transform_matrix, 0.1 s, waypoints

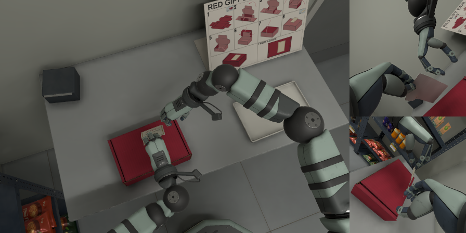R 597 -74 162, 1 0 -100, 20 98 1, 31, tips 13 18 104, 17 60 105, 3 61 105, -11 62 102. L 571 21 204, 71 -10 -70, -69 9 -71, 0, tips 13 -33 104, 18 -42 105, 4 -42 105, -11 -39 101. Base. Camera 334 108 1038, 29 -20 -93, -52 -85 2
right matrix: -0.980 0.197 0.008 0.597 0.197 0.980 0.004 -0.074 -0.007 0.005 -1.000 0.162; gripper: 0.031; thumb: 0.013 0.018 0.104; index: 0.017 0.060 0.105; middle: 0.003 0.061 0.105; ring: -0.011 0.062 0.102
left matrix: -0.136 -0.695 0.706 0.571 -0.991 0.095 -0.097 0.021 0.000 -0.713 -0.701 0.204; gripper: 0.000; thumb: 0.013 -0.033 0.104; index: 0.018 -0.042 0.105; middle: 0.004 -0.042 0.105; ring: -0.011 -0.039 0.101
base: 0.000 0.000 0.000

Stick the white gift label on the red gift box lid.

right matrix: -0.980 0.200 0.005 0.597 0.200 0.980 0.011 -0.073 -0.003 0.012 -1.000 0.163; thumb: 0.013 0.017 0.104; index: 0.017 0.061 0.105
left matrix: -0.143 -0.696 0.704 0.570 -0.990 0.096 -0.106 0.020 0.006 -0.711 -0.703 0.204; gripper: 0.001; thumb: 0.012 -0.043 0.100; index: 0.017 -0.035 0.102; middle: 0.004 -0.039 0.103
base: 0.000 0.001 0.000
